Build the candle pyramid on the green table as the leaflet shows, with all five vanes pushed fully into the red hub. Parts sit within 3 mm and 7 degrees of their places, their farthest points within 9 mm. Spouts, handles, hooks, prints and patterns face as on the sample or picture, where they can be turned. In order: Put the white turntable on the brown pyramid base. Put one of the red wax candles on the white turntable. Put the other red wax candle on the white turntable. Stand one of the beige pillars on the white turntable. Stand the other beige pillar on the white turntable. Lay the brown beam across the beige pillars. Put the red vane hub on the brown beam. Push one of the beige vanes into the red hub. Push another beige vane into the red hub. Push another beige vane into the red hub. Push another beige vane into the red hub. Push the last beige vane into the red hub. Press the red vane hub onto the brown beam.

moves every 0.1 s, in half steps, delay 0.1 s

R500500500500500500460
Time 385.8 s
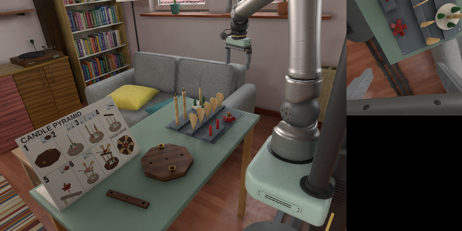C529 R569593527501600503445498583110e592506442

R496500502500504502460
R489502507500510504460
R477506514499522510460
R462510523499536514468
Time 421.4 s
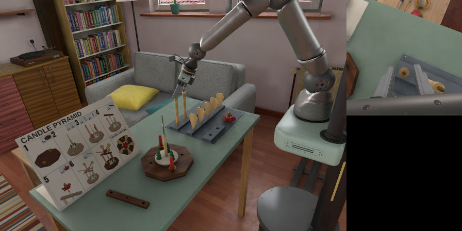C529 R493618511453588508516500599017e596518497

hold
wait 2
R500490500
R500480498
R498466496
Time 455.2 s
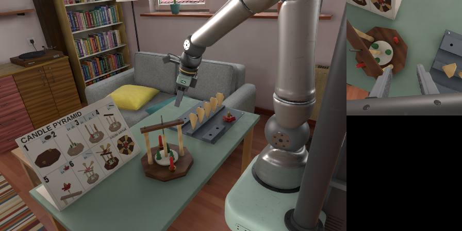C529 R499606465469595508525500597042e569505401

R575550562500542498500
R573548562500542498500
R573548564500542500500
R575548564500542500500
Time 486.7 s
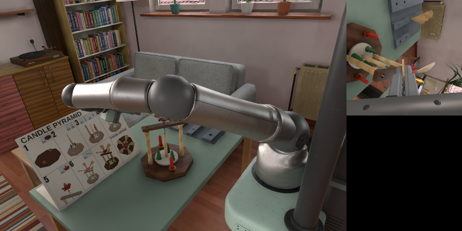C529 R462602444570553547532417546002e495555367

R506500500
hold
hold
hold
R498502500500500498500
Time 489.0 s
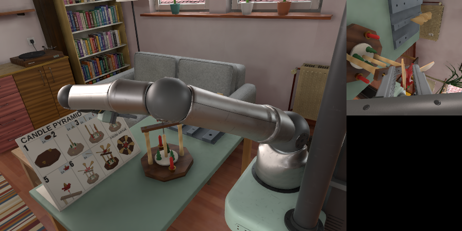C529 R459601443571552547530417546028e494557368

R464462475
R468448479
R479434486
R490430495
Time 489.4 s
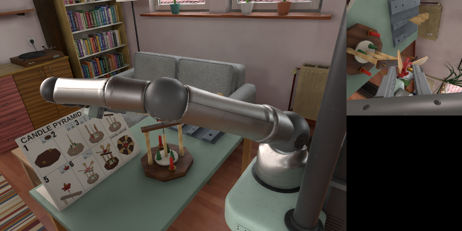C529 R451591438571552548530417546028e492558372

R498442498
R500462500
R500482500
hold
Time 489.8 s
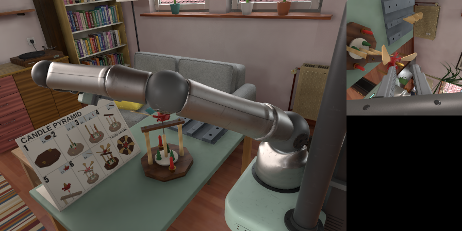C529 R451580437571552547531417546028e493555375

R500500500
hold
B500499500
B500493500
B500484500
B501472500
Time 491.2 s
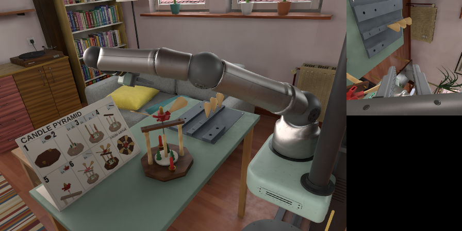C529 R478580472571552548530417546028e520555411

B500446500
B501454500
B501463500
B500474500
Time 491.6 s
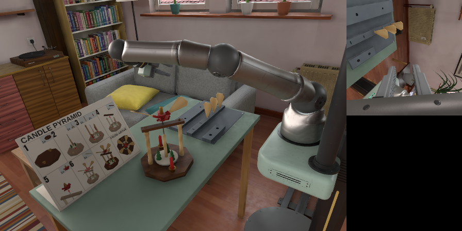C529 R492580492571552548530417546028e534555430

B500485501
hold
hold
hold
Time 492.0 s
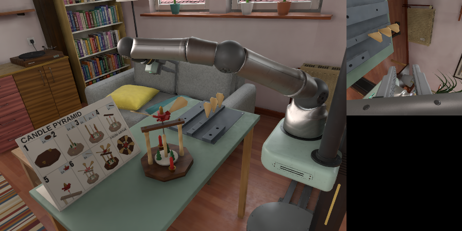C529 R497580498571552548530417546028e539555436

hold
hold
hold
R502502506
R506508521496500502500
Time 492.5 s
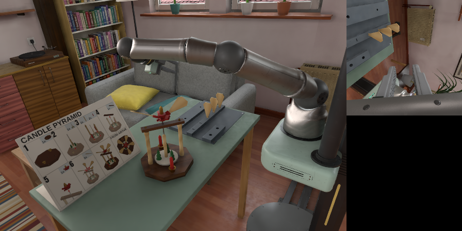C529 R497580497571552548530417546028e539555436

R513518543488500505500
R521530566481500509500e509470539
R531542583477500512500e516458553
R541554592472502518500e523450562
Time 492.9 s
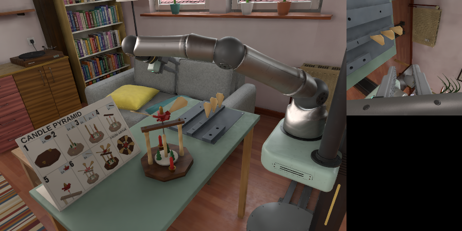C529 R500584506569558543533422553028e540551440

R549566592470500522500e531446567
R555576589468500528500e542440572
R560580575469498534500e556432575
R559580559471498538500e568430574
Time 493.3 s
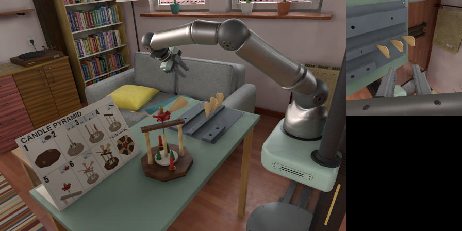C529 R510598526559576528544441568028e546540455

R553574536473498542500e579432569
R547566518478498546500e590432557
R542552501484498549500e599434546
R535538487490498547500e604440534
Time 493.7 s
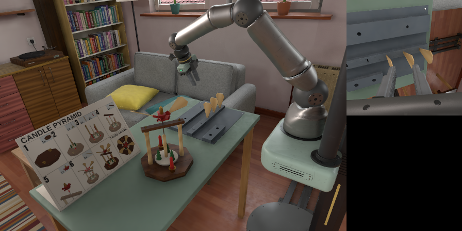C529 R522615535531594511557472577028e563525470

R528524478496498546500e603448520
R524512472501498542500e600454506
R522502470505500539500e595462494
R521496470509500535500e588468483
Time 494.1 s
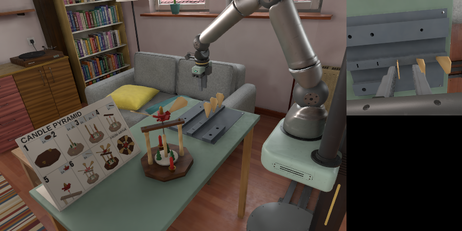C529 R529621531498600507561496579028e586513475

R522492472512500531500e576474476
R522490476512500525500e564480473
R518492479511500519500e550486474
R515494483509500515500e538492477
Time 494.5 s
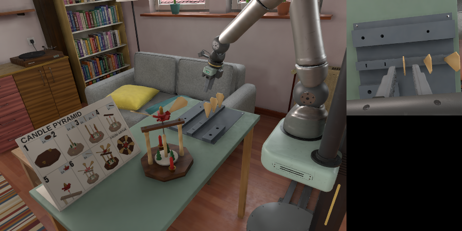C529 R534620525474595516561503579028e603507470

R513496489507500511500e528494482
R508496495
R502498498502500500500
R500500500
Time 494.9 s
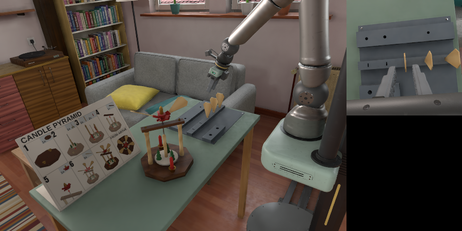C529 R537619522467592521561504580028e609506466

hold
hold
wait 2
R498500498
hold
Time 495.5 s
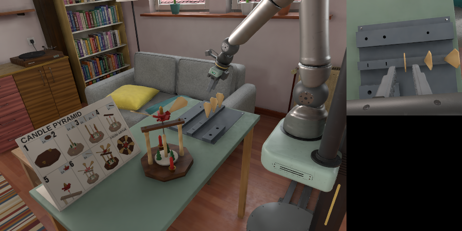C529 R537619522467592521561503579028e609506466

hold
hold
R500512500
R498528500
R498550500500502502500
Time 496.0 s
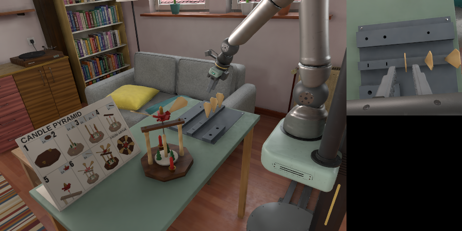C529 R536620522467592521561503579028e608506466

R500564500
R500554500
R500536500
R500516500
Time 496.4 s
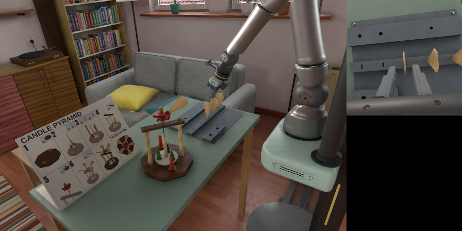C529 R536631522467592521561504579028e601508473

R500506500
hold
hold
R494514504
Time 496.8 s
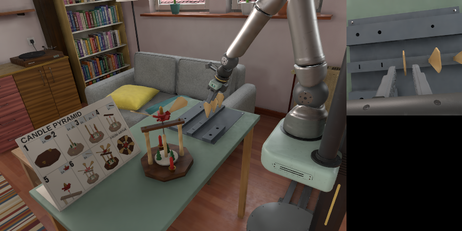C529 R536634522466592522561504579028e600509474

R489530507
R485544511498498500500
R483544511
R487534509
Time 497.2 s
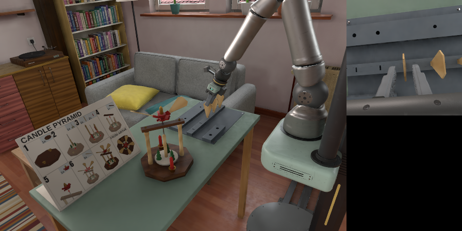C529 R534639523466592521561504579028e595511480

R494520504
R498508502
hold
hold
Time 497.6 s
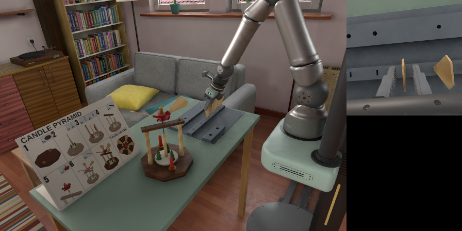C529 R532645524466592520561505579028e591514485

R500500500500500500472
R500500500
hold
hold
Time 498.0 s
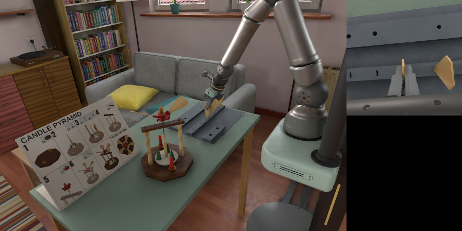C529 R532645524466592520561505579002e591514485

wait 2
R500492500
R500482500
R498466500
R494456496498496502500
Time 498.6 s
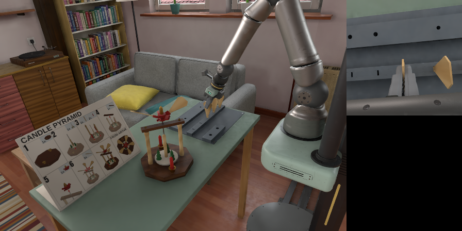C529 R532643524466592521561505579002e592513483

R481454482490488505500
R464458471481480507500
R445460457473470510500
R432462444467464515500
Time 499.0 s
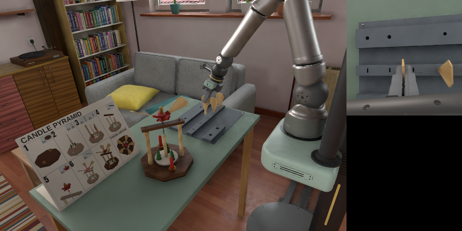C529 R528633521462592511554512584002e600511482

R429462440463462517500
R427462438463460517500
R429462438463460517500
R431460440463462517500
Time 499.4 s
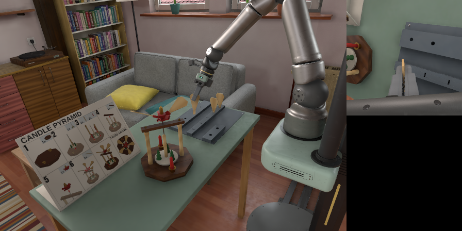C529 R513625508454586476526539588002e601515494

R433460440463462517500
R435460441463460517500
R434460443463460517500
R436460443463462517500
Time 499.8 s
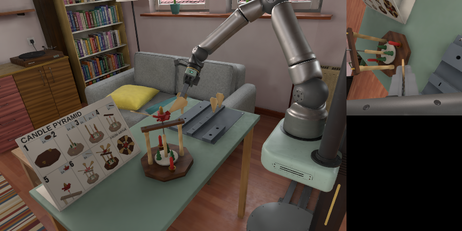C529 R498616495457568440494564577002e595525509

R438458443463462517500
R438458445465462515500
R438458447465462515500
R440458447465462515500
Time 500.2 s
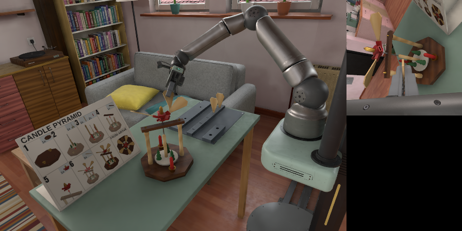C529 R484606483472543414466579551002e581542521

R448462450467466515500
R458472450471472512500
R477486456481482507500
R495500463492492503500
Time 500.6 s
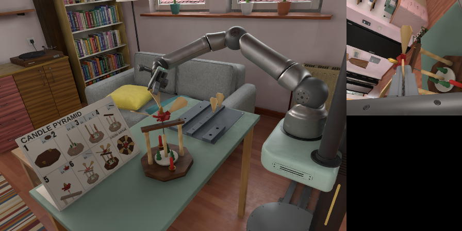C529 R473598472494519402448583519002e563561521

R504504474
R505506486
R502504494
hold
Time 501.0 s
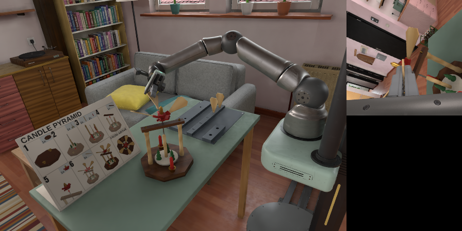C529 R472599466497515401446583514002e561563520

R500500500
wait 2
R500502498
R500502496
R502502494
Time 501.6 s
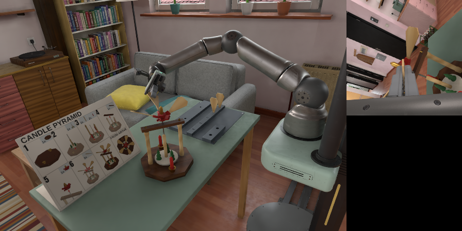C529 R473599465497515401446583514002e561563520

R503504492
R503504492
R503504492
R503502492
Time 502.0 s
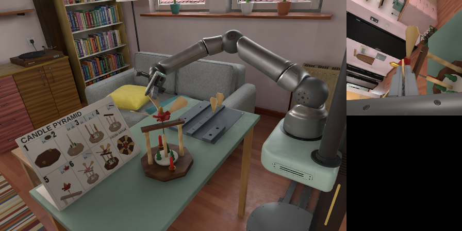C529 R473600464497515401446583514002e561563520

R502500494
hold
hold
R500498496502500500500
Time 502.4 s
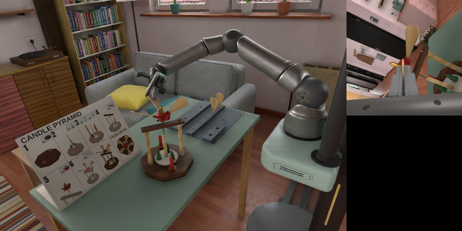C529 R474600463497515401446583514002e561562520

R502496494
R502498494502500502500
R502500494
R503502492
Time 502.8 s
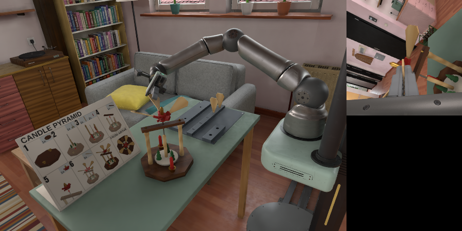C529 R474599462497516401445582516002e562561520

R503504488
R503504486502500500500
R505504486
R505502488
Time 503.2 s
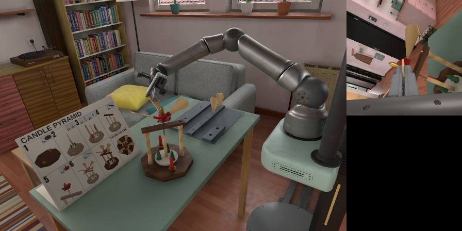C529 R474600460496517401445582516002e562560520

R503502492502500500500
hold
hold
hold
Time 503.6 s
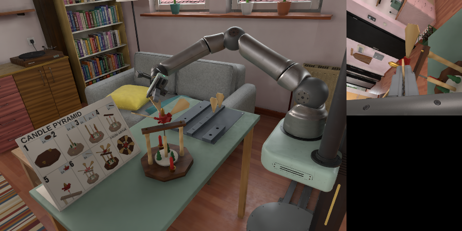C529 R475600458496517402445582516002e562559519

R500494498506500502500
R500488496510500503500
R503492492508500503500
R503500490
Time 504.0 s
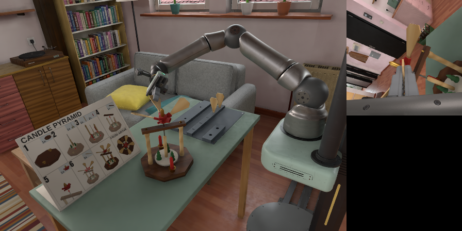C529 R475599457496522403444580520002e563557518

R503502492
R502500494
R500500496
hold
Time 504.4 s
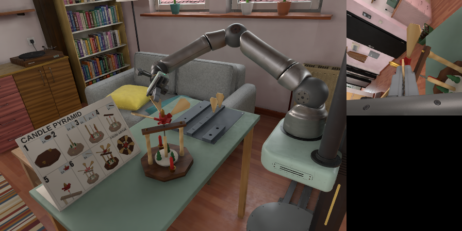C529 R476599456496522403444580521002e563556518

hold
hold
R500498498502500500500
R500496498504502500500
R502498494
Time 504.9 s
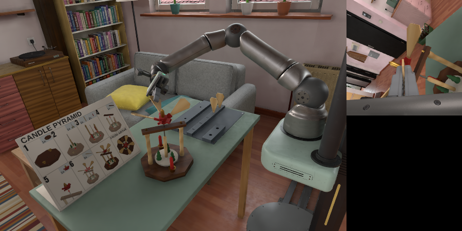C529 R476599456496523403444580521002e563555518

R503500492502500500500
R503502490
R503502490
hold
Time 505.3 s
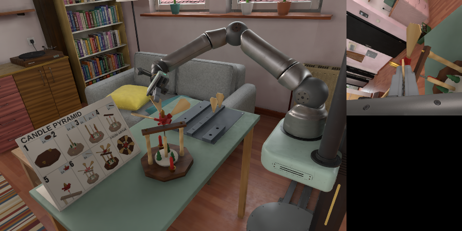C529 R476599454495525403444579523002e564554517

hold
hold
R500498496
R500498496502500500500
R500498496
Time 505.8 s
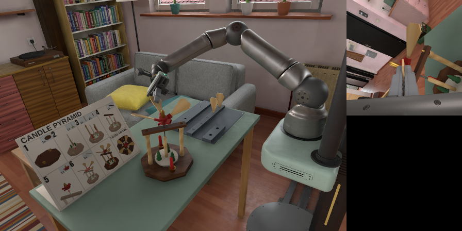C529 R476599453495525403444579523002e564553517

hold
hold
R500500496
R502498496500500500500
hold
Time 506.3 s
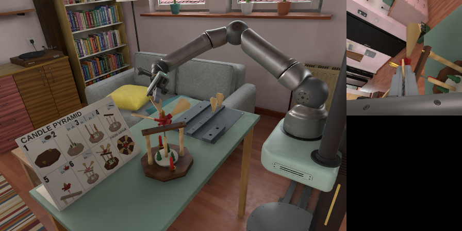C529 R476599453495526404444579524002e564553516

R500500498
R500500498
hold
hold
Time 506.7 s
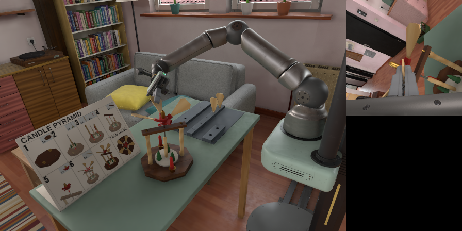C529 R477599453495526404444579524002e564552516

R500500500
R498500504498500500500
R497502508494500500500
R497504512492500499500
R497506514492498499500
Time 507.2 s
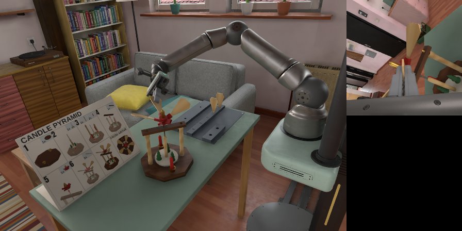C529 R476599453495525403444579523002e564554517

R495506514492498499500
R495506514492500499500
R497504516494500500500
R497504516494498500500
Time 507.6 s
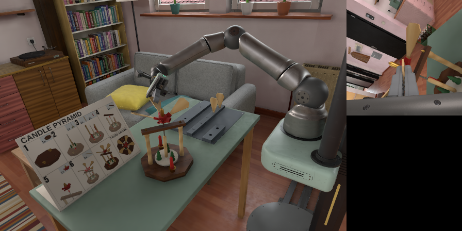C529 R475600456496518402444581517002e562558519

R495506516492498497500
R495506512492498497500
R497504512494500500500
R497502508496500500500
